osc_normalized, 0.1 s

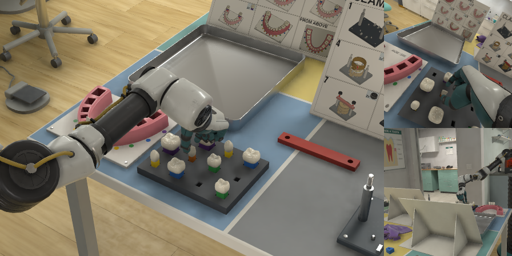R 501 -548 65, 6 27 -96, 98 -21 0, 13, tips 14 27 124, 15 67 125, 6 43 74, -10 40 66, -22 39 60. Base. Camera -440 -964 884, 73 32 -60, 39 -92 -2

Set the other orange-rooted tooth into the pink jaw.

[-0.001, -0.001, -0.028, 0.000, 0.000, 0.000, 0.83, 0.003, 0.010, 0.000, 0.004, -0.011, -0.003, 0.000, 0.000, 0.000, 0.000, 0.000, 0.000, 0.000, 0.000, 0.000, 0.000, 0.000, 0.000]
